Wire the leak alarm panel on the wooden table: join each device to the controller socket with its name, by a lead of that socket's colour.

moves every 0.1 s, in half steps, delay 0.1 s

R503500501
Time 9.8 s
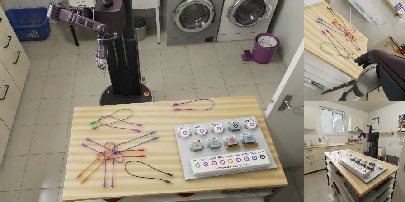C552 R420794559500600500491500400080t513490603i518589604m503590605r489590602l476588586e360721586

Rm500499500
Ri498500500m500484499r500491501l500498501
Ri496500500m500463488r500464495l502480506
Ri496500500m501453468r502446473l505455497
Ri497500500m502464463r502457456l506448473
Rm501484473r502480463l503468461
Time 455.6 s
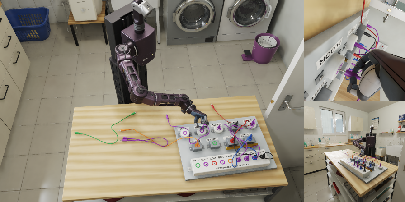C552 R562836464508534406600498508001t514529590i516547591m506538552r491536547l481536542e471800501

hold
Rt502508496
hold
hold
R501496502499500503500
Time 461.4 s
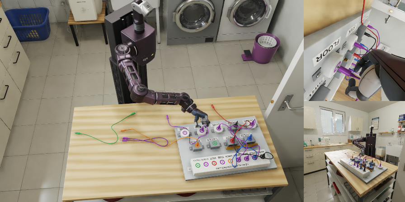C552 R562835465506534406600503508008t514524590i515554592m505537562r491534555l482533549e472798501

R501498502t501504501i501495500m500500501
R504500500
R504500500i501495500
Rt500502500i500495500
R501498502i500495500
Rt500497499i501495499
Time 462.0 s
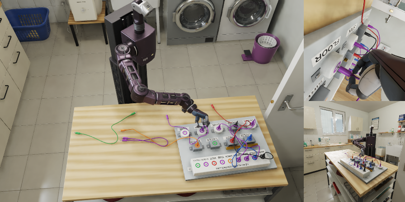C552 R562835464506534406600503507001t515528591i515548592m505537562r491534555l482533550e473798501

Rt500501499i501498499
Rt501508496i502492495m500500499r500500499l500500499
Rt502516492i503487491m500500497r500500497l500500498
Rt502518489i502484488
Rt502517490m500500497l501500498
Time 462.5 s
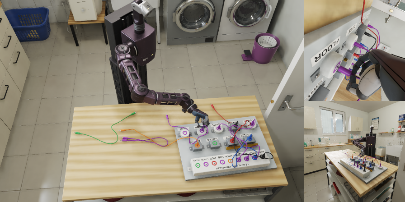C552 R562835464506534406600503508000t515530589i517544591m505537560r491534554l482533548e473798501

Rm500500497r500500498l501501498
Rt502517490r500500498
R498498504i503484489m500500497r500500498l500500498
Rr500500498l500500498
R498502504
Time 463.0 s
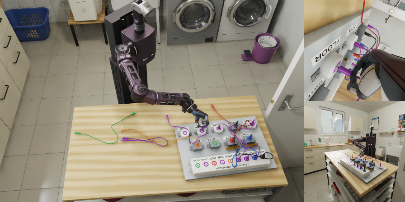C552 R562835464506534406600503508000t515531590i516544591m505537556r492534551l482533546e473798501

R499508503t503518489i504483487m500500498r500501498l500501498
R499512503
R499516503
R499518503t503518489m500501499r500501498l500501499
R499520503
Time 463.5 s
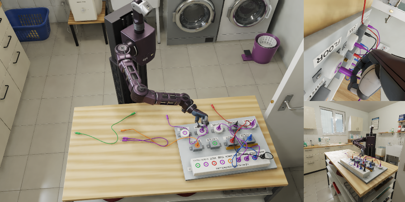C552 R562836464506534406600502508000t514531590i516544591m505537554r492535548l482534543e473799501

R498520501
hold
hold
hold
R499504503t503515491i503485489l500500501
R499498503t502506496i501496495m500499504r500499503l500500502
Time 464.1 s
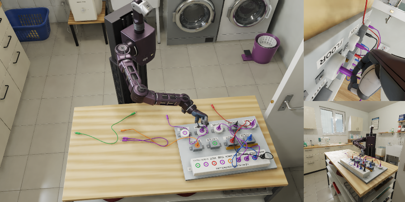C552 R562837464506534406600502508000t513531590i516544591m505538553r492536547l482535543e473799501

R501496502t501495500i499508499m500498505r500498507l501498505
R499496503t500491501i498513500m500499505l501498506
R501494509498500501500t500490502i498513501
R499494517t500493501i499507501m500500502r500500502l500499503
R499490529t500498500m500500504r500500502e504490500
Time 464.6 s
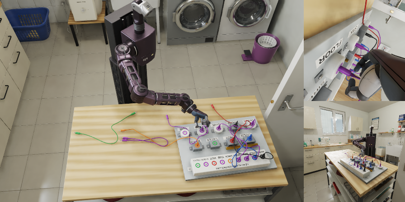C552 R562836465506534406600503508011t514522591i514557591m505536559r492534554l482533549e472799501

R498488539l500500501
R498480546i500499500
R495474545
R496460540
R498446532
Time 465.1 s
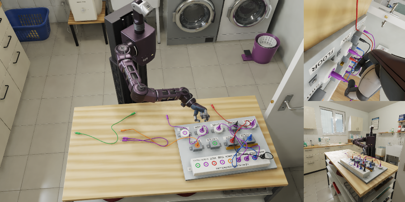C552 R561832474506534406600503508012t514522590i514557591m505536562r492534556l482533550e473796501

R499430522
R498422513
R500420507e497448499
R500426504
R500442504
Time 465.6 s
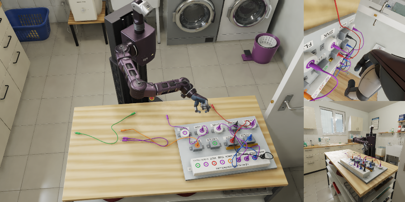C552 R561815478506534406600503508012t514522590i514557591m505536562r492534556l482533550e472787500

R500460504
R501478502
hold
hold
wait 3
B501505496
